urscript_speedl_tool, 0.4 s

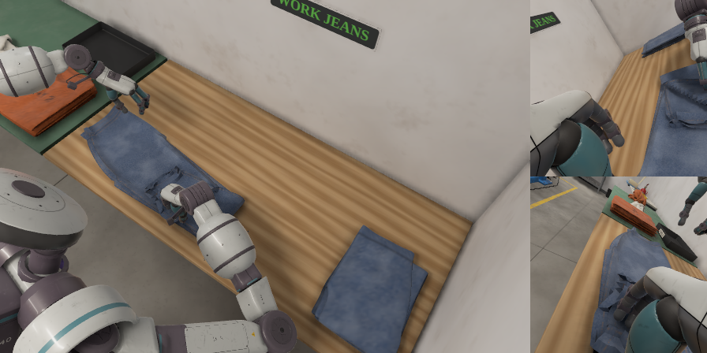R -252 1308 784, -3 100 3, -65 -4 76, 53, tips 21 21 153, 30 95 155, 6 94 155. L -430 1153 1120, 17 98 -2, -98 17 9, 45, tips 21 -25 153, 30 -91 155, 6 -91 154. Base. Camera 1348, 4 81 58, 100 -4 0

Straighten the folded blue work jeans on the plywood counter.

speedl(in_tool([-0.001, 0.007, 0.009, -0.01, 0.00, 0.00]), a=5) # right
rq_move(214) # right
set_thumb([0.006, 0.072, -0.014]) # right
set_index([-0.003, -0.046, -0.009]) # right
set_middle([0.000, -0.026, -0.007]) # right
speedl(in_tool([0.000, 0.000, 0.000, 0.00, 0.00, 0.00]), a=5) # left
rq_move(159) # left
set_thumb([0.000, 0.000, 0.000]) # left
set_index([0.000, 0.000, 0.000]) # left
set_middle([0.000, 0.000, 0.000]) # left
set_base([0.000, 0.000, 0.000])
